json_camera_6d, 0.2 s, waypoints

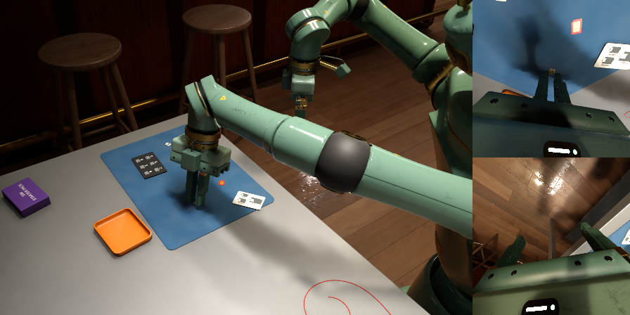R 146 -95 1064, 0 80 60, -12 60 -79, 110. L -82 82 929, -13 91 39, 87 30 -39, 12. Camera 645, 0 -80 -60
{"right": {"position": [0.146, -0.095, 1.064], "rotation": [0.992, 0.076, -0.099, -0.125, 0.599, -0.791], "gripper": 0.110}, "left": {"position": [-0.082, 0.082, 0.929], "rotation": [0.475, -0.289, 0.831, 0.870, 0.296, -0.394], "gripper": 0.012}}

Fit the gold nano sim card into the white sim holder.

{"right": {"position": [0.146, -0.094, 1.064], "rotation": [0.992, 0.076, -0.099, -0.125, 0.599, -0.791], "gripper": 0.110}, "left": {"position": [-0.083, 0.085, 0.932], "rotation": [0.474, -0.291, 0.831, 0.870, 0.299, -0.392], "gripper": 0.012}}
